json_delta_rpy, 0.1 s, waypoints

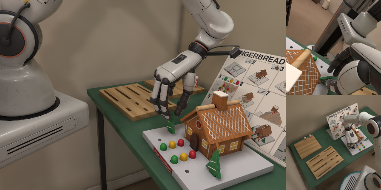R 383 -263 876, -2 2 -100, -86 51 3, 19, tips 21 46 176, 34 86 178, 9 87 178, -14 57 93, -30 56 84. Base. Camera -176 -561 1181, 75 55 -37, 60 -80 3

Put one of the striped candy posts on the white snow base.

{"arm": {"position": {"x": -0.4, "y": 0.3, "z": 34.8}, "rotation": {"roll": -0.2, "pitch": 0.3, "yaw": 0.1}, "thumb": {"thumb_x": 0.0, "thumb_y": -0.1, "thumb_z": 0.0}, "index": {"index_x": 0.0, "index_y": -0.3, "index_z": 0.1}, "middle": {"middle_x": 0.0, "middle_y": -0.7, "middle_z": 0.0}, "ring": {"ring_x": 0.0, "ring_y": 0.0, "ring_z": 0.6}, "little": {"little_x": 0.3, "little_y": 0.0, "little_z": -0.2}}, "base": {"forward": 0.5, "left": -0.3, "turn_left": 0.0}}
